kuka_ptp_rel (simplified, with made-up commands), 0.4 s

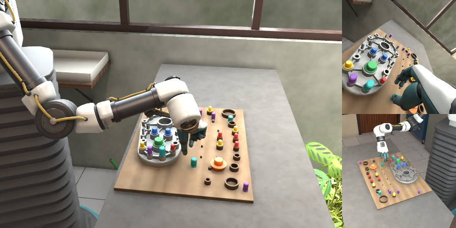R joints 24 28 80 60 -84 -58, 509 -322 79, 2 5 -100, 56 83 5, 25, tips 15 27 124, 24 66 125, 6 67 125, -10 41 61, -22 40 56. Torso joints 418. Base. Camera 205 -1111 687, 26 82 -50, 95 -30 0

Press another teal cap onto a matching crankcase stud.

PTP_REL {A1 2.46, A2 -0.75, A3 -6.54, A4 -0.84, A5 2.85, A6 -2.47}
GRIP(26.9)
SET_ring({ring_x 0.1, ring_y -0.3, ring_z 2.6})
SET_little({little_x -0.3, little_y 0.1, little_z 1.2})
